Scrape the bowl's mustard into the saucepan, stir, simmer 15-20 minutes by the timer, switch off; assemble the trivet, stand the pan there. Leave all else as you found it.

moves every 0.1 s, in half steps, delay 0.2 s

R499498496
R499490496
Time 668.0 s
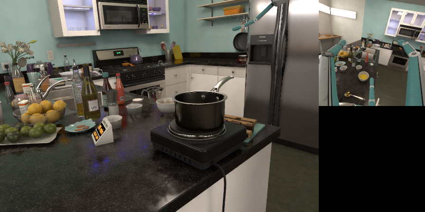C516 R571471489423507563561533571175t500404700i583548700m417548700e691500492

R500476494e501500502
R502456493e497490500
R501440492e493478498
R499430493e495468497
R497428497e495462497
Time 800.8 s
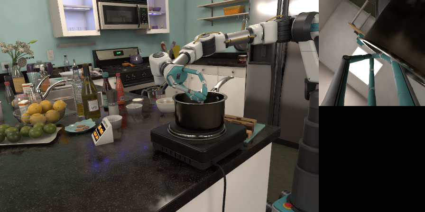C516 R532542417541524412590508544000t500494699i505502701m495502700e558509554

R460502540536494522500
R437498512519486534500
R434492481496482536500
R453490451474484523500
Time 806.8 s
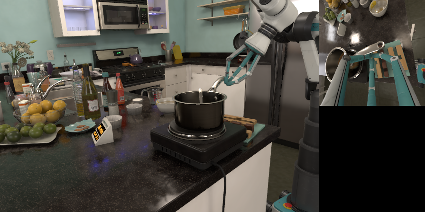C516 R561544470443581512582556511000t500494699i505502700m495502700e582433532

R455496532502484500500i494497497e464540583
R455498530500484500500e470542581
R453498528500484502500e470546581
R451498525500484502500e476544580
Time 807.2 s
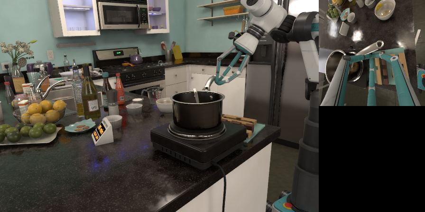C516 R553544476442581507581556518000t500494699i505502700m495502700e576439546

R447498523500484502500e482540577
R446498521500484500500m506496497e484542577
R446496519500482500500e485552575
R448496515500482500500e487548569
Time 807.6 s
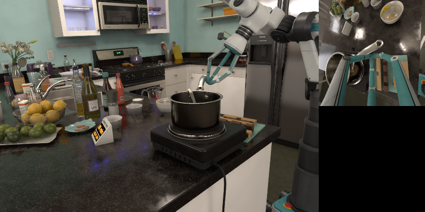C516 R544544480441581502579556525000t500494699i505503700m495502700e573445558

R463492510500484502500e494534556
R484488502500486502500
R519478488502492500500
R547468469506496497500t500505498i491495496m509494496
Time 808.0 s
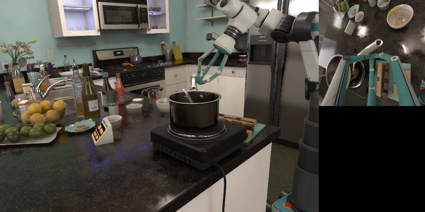C516 R536543482442581496576556533000t500494699i505503700m495502700e571451567

R550466439515500489500t500500498i496498497m504497497
R538466405526502482500t500491500i507504499m493504499
R514470379537506475500t500485501i514508500m486508500e497480329
R496472361543506472500t500487501i514509501
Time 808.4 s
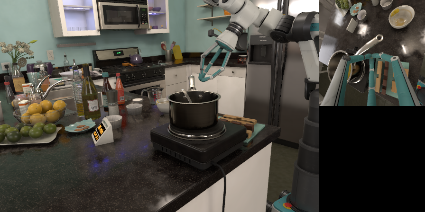C516 R542539477444583499577552537000t500493698i505502699m495502699e571447556

R476480361545504472500
R458488371545502474500t500499500i502502500
R437500389546498480500
R421510406546496486500i499499500
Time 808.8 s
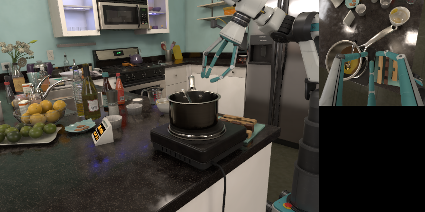C516 R541536457458588521584530545031t500478699i519511700m481510700e572449523

R425512424539494492500m501500500
R439510444531494495500t500501500i499499500
R463504466518496498500
R481500486
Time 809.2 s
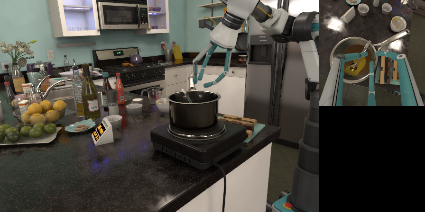C516 R530537443466584542585510551029t500479699i518511700m482510700e577461496

hold
hold
hold
hold
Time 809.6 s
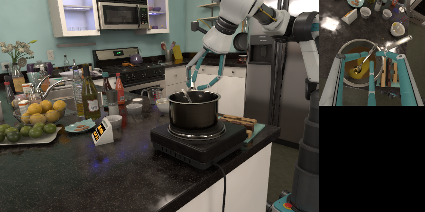C516 R526538440466582547585506552028t500480699i518510700m482510700e579465491

R500504498500504500500
R498510498502508496500
R494524497503514492500
R490534499503520490500
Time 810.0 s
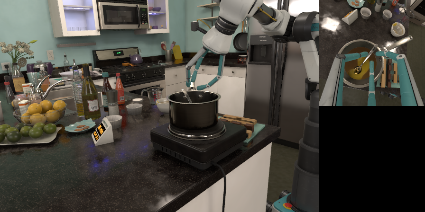C516 R526538441466582547585506552028t500480699i518510700m482510700e579466490

R488544501503524488500
R488546501503524488500
R491542505503518490500
R495536508501512494500
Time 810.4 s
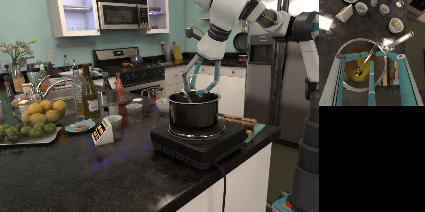C516 R524544441476583551591500542028t500480699i518510700m482510700e581477483

R499526512
R501520514
R501514512
R501508508
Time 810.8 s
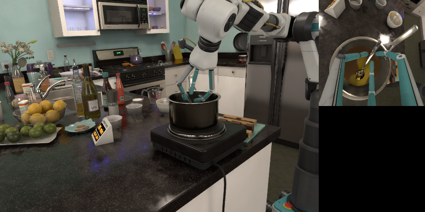C516 R523550442483583553593496536028t500480699i518510700m482510700e581483481

hold
R504500502
hold
hold
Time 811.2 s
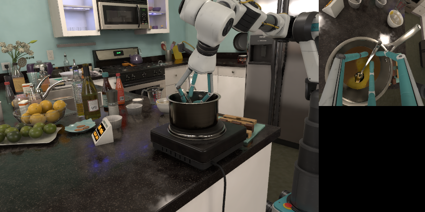C516 R523552443483583553593496536028t500480699i518510700m482510700e580483482

hold
hold
hold
R506498503
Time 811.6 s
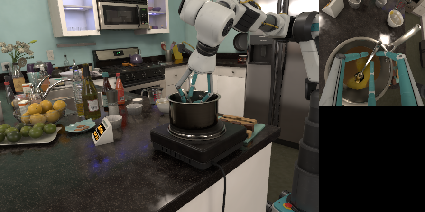C516 R523552443483583553593496536028t500480699i518510700m482510700e580483482

hold
hold
hold
hold
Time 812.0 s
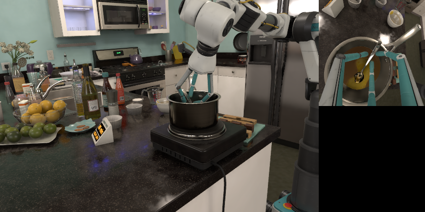C516 R523552443483583553593496536028t500480699i518510700m482510700e580482483

Rt500505500i495497500m505498500
hold
Rt500505500i495497500m505497500
Rt500505500i495497500m505497500
